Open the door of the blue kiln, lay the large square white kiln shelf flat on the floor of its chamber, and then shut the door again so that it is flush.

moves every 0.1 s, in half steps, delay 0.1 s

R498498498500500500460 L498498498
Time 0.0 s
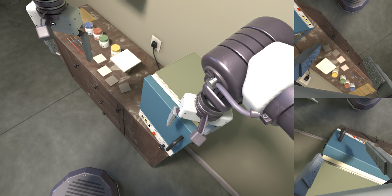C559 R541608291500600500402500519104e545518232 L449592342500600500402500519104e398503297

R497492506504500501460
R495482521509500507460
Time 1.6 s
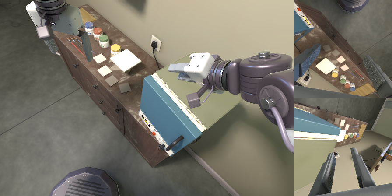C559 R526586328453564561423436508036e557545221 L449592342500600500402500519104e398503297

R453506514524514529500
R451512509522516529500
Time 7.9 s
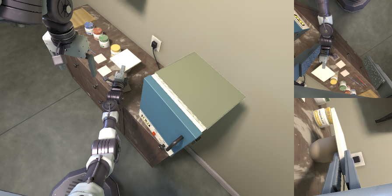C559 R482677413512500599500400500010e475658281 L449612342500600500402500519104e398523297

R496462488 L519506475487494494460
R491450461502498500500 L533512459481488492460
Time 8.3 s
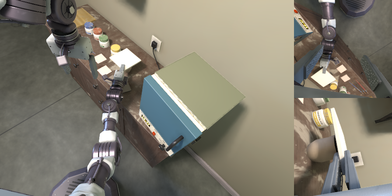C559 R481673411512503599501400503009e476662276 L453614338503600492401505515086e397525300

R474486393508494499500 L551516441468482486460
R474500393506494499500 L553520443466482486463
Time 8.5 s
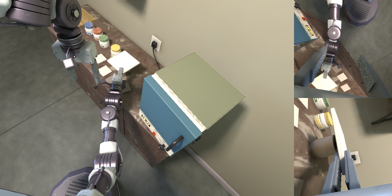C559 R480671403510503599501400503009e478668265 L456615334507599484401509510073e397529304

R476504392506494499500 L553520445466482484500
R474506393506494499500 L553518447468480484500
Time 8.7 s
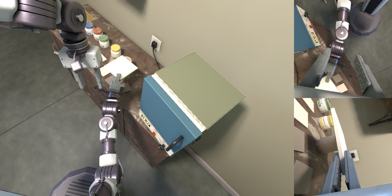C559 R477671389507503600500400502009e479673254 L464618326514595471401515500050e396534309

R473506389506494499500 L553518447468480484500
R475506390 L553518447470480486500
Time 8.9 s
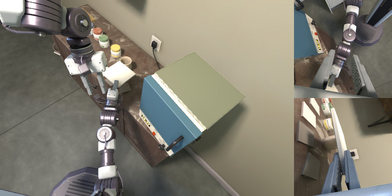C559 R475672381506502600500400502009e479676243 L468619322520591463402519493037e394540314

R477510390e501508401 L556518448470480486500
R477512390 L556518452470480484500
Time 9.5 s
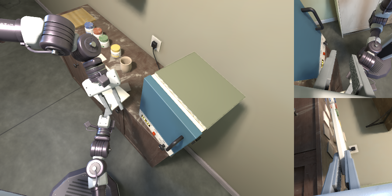C559 R468678344505502600500400502009e477677210 L487626307545568442411526462031e392564327

R497516389504508499500 L555518460470478486500
R508514390506508499500 L556520464472478484500
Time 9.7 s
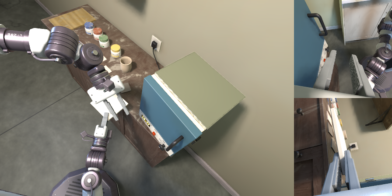C559 R467680333507502600500400502009e475675199 L493628302553559439416525452031e391573329

R516514391504508499500 L556520466472478484500
R526514392504510499500e511456416 L556520466472476486500
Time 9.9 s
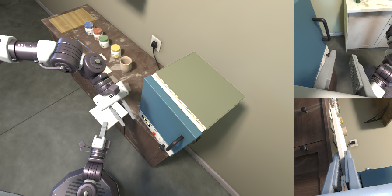C559 R467682324510502600501400502009e474671189 L498629300558552437420524446031e392583330

R536512392504512499500 L556520466470476486500
R543508395504512497500 L556522468472476486500
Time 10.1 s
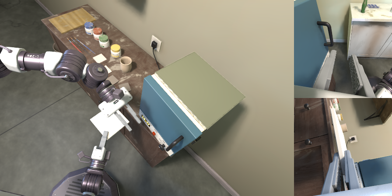C559 R470684310514502599501400502009e475666180 L506632296568540438427521435031e393592330

R549506399504512497500 L557524472472476484500
R552506402504512499500 L555522475472476484500
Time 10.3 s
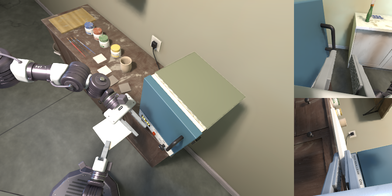C559 R474685299518502598501400502009e476661171 L512635292574530440434517427031e394603329

R548506409504510499500 L553522477472476486500
R539504428504508497500 L551522477474478487500
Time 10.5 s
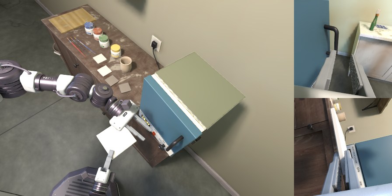C559 R480686289522502598501400502009e477655164 L518637290581519444442513420031e396613326

R526500450504506497500 L548522482474478487500
R513498474 L536518485480482488500
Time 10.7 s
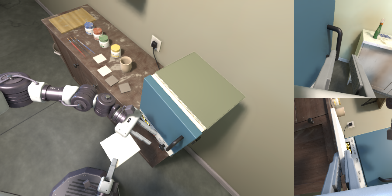C559 R484687281524502597501400502009e478650160 L524640288586510449448507415031e398622322

L523512491487486492500
L509504495
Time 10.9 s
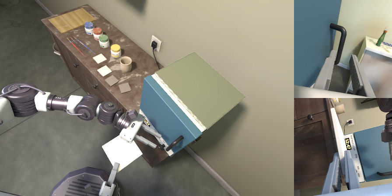C559 R486688278526502597501400502009e478648158 L528642286589503455455502411031e400629318

R498496498506502499500 L502500498
L498498498500500500500
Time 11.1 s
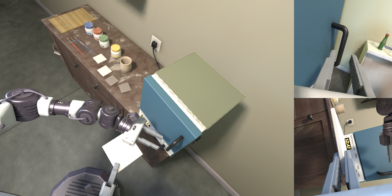C559 R486688278526502597501400502009e478648158 L530643286590500457457500410031e401632316

hold
R500494500504500497500
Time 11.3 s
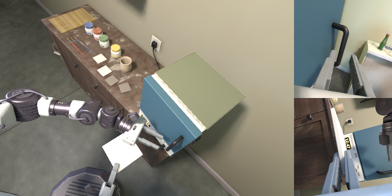C559 R486688278527501596501400501009e477649158 L530643286590500457457500410031e401632316

hold
R498494498 L498496498
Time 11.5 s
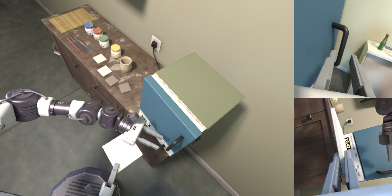C559 R486688278527501596501400501009e477649158 L530643286590500457457500410031e401632315

L496494497
hold
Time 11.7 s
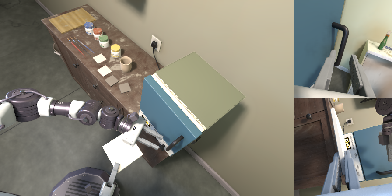C559 R486688278527501596500400501009e478649159 L530643286590500457457500410031e401632316

hold
L497498496
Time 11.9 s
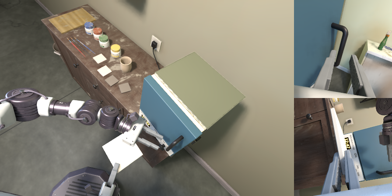C559 R486688278527501596500400501009e477649158 L530642286590500457457500410031e401632316

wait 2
L515498492
L536498485
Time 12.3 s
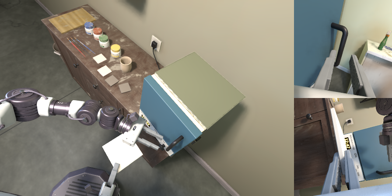C559 R486688278527501596500400501009e477649158 L530642285590500457457500410031e401632316

L551498477
L555498475500500500495
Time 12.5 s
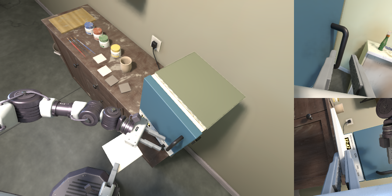C559 R486688278527501596500400501009e477649158 L532642285590500457457500410031e405632314

L547498476
L536496481500498500471
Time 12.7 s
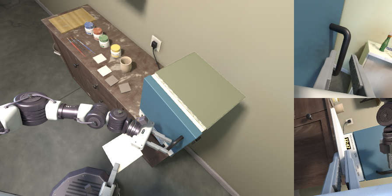C559 R486688278527501596500400501009e477649158 L538642282590500457457500410031e411631311

L517498490
L505498495
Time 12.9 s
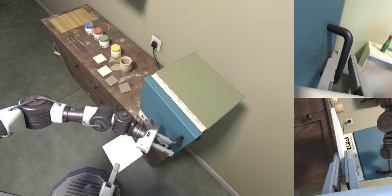C559 R486688278527501596500400501009e477649158 L544642280590500457457500410022e415631308

hold
hold
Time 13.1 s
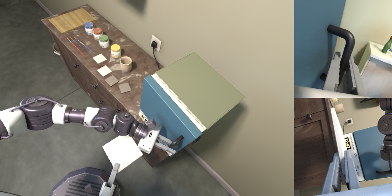C559 R486688278527501596500400501009e477649158 L545642280591500458458500409014e416631308

hold
L489498489500506500500
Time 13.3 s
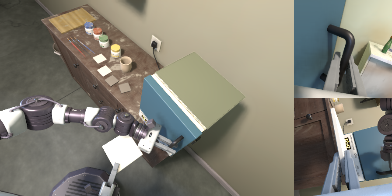C559 R486688278527501596500400501009e477649158 L545642280591500458458500409014e416631308

L478498487500510500500
L463498483500512500500
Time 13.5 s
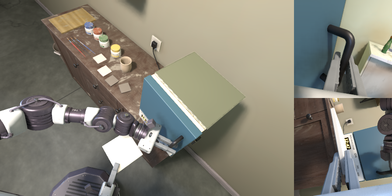C559 R486688278527501596500400501009e477649158 L545642280590500457457500410014e416630308

L447498479502512500500
L428498473502512500500
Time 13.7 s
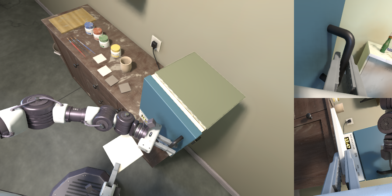C559 R487688278527501596501400501009e477649158 L545642280590500455455499410014e415630309

L414498475502510500500
L415498485502506498500
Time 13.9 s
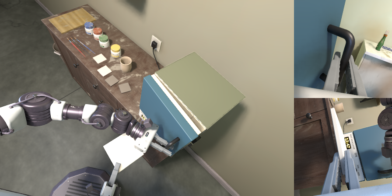C559 R487688279527501596500400501009e477649158 L538642277587501451451499413014e411630312

R506496499504500499500 L414498491500506498500
L403498497500508498500
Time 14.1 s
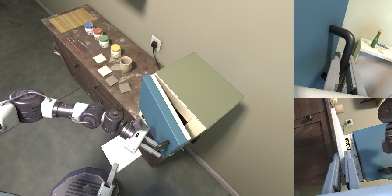C559 R485687278527501596500400501009e477649158 L529642276585501448448499415014e404631315

R500496500 L390498505499508496500
L383498514502510498500
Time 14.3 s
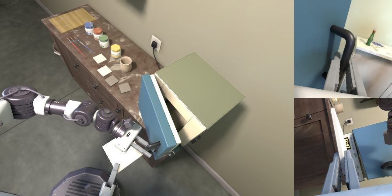C559 R487688278527501596500400500009e478649158 L520642275583501445445499417014e396631318

L384498523502510498500
R498494498 L391498533500508498500
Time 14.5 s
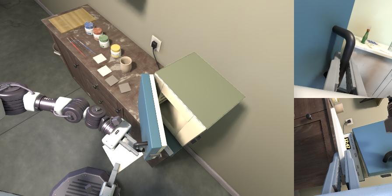C559 R486688278527501596500400500009e477649158 L508642277581500441441499419014e386631322

L395498542500508498500
L400498550502508498500
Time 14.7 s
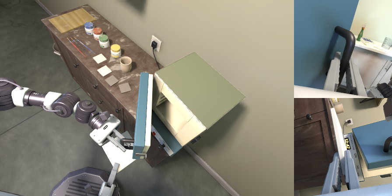C559 R486688278527501596500400500009e477649158 L497642280578500437437499422014e376629324

L405500557502510500500
L412498566500510500500
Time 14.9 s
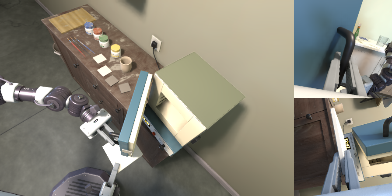C559 R487688278527501596500400500009e478649158 L486642285575500434434500425014e368626326

L417498574500508498500
L424498581500506498500
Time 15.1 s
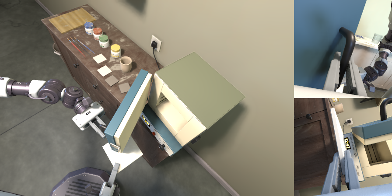C559 R487688278527501596500400500009e478649158 L477642292572500430430500428014e362622327

R498492500 L431500586500508500500
R504476503504496497500 L441500587500508500500
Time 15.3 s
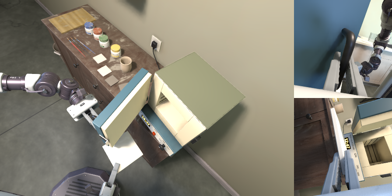C559 R487688278527501596500400500009e478649158 L469642300569500427427500431014e358619328

R515458506504494497500 L451500585502506500500
R532436514504490499500 L465500567502502500500
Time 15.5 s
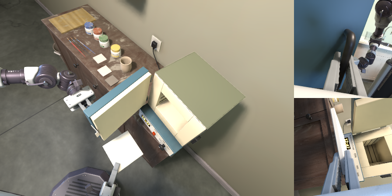C559 R487686279526501597500400500009e479648158 L463642310565499424424500435014e359615329

R547420520504488499500 L476500550500500502500
R560414528506490497500 L485500524500498500500
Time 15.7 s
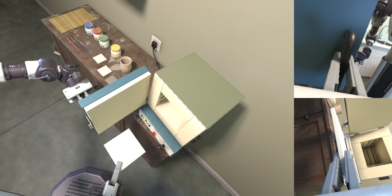C559 R490681280523501597501400501009e485646157 L460642317563500422422500437014e361612330

R567416532506492497500
R569422535506492497500
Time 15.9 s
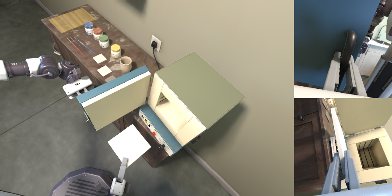C559 R495675282519501598501400501009e494643157 L459642320562500421421500438014e363612331

R565430534504492499500e598470525
R554444527
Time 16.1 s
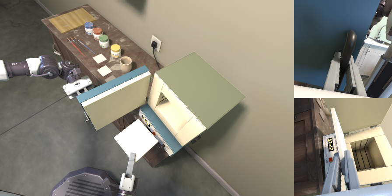C559 R504665287515501599500400501009e503640159 L459642320562500421421500438013e363612331

R535458518504498499500
R515476506
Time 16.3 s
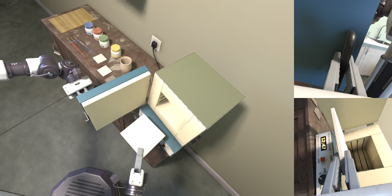C559 R511660290513501599501400501009e512637161 L459642320562500421421500438013e363611331

hold
hold
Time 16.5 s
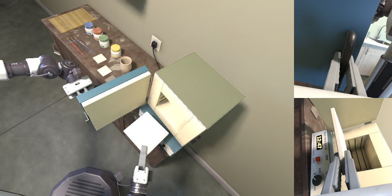C559 R513657292513501599501400501009e515635162 L459642320562500421421500438013e363612331

hold
hold
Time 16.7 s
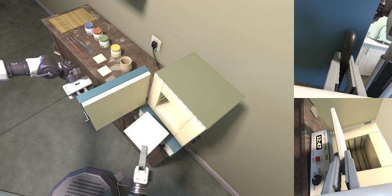C559 R513657291513501599501400501009e515635162 L459642320562500422422500438013e363612331

R496492499
R494490497
hold
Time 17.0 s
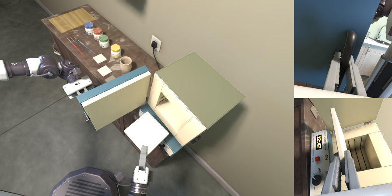C559 R513657291513501599501400501009e515635162 L459642320562500422422500438013e363612331

R494492497
hold
